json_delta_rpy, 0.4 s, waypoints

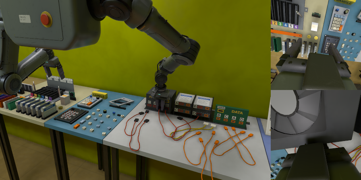R 500 -271 44, 14 0 -99, 1 -100 0, 20. L 302 350 223, 26 0 -97, 0 -100 0, 94. Base. Camera -578 -568 593, 85 37 -36, 40 -92 1

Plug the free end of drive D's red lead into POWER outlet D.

{"right": {"position": {"x": 26.3, "y": -0.6, "z": 7.5}, "rotation": {"roll": 0.1, "pitch": -2.9, "yaw": -0.5}, "grip": 0.00}, "left": {"position": {"x": 2.9, "y": -0.2, "z": 0.7}, "rotation": {"roll": -0.1, "pitch": -0.1, "yaw": -0.1}}, "base": {"forward": 0.1, "left": 0.0, "turn_left": 0.0}}
